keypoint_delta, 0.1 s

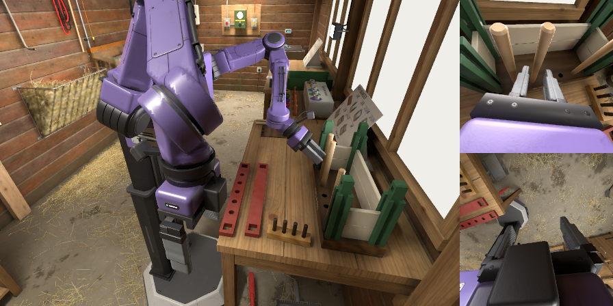R -55 311 254, 0 100 0, -34 0 -94, 94. L 314 479 730, 70 57 -43, -53 1 -85, 32. Base. Camera 638, -1 53 85, 100 2 0

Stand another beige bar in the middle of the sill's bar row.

R500500500499500501499499501 L483462514503503505497507508 B500500500
